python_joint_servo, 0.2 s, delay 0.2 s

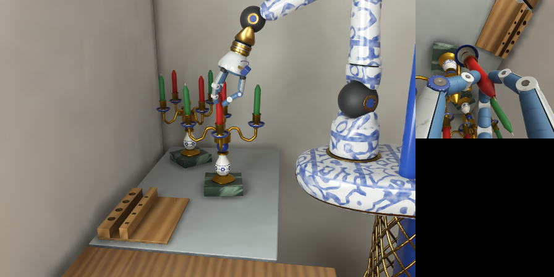R joints -32 -7 -25 121 1 42 6, 464 56 1151, 38 11 -92, 92 -3 38, 16, tips 0 -16 146, 13 7 146, -15 8 146. Torso joints 585. Base. Camera 258 1178 1395, 21 -93 -30, -98 -21 -3
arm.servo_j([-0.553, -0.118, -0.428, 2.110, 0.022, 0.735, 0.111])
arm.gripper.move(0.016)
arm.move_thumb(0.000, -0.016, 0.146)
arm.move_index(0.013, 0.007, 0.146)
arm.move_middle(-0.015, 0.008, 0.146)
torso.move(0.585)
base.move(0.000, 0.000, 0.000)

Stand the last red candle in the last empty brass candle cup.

arm.servo_j([-0.553, -0.120, -0.426, 2.106, 0.020, 0.741, 0.113])
arm.gripper.move(0.017)
arm.move_thumb(0.000, -0.017, 0.146)
arm.move_index(0.014, 0.008, 0.146)
arm.move_middle(-0.017, 0.008, 0.146)
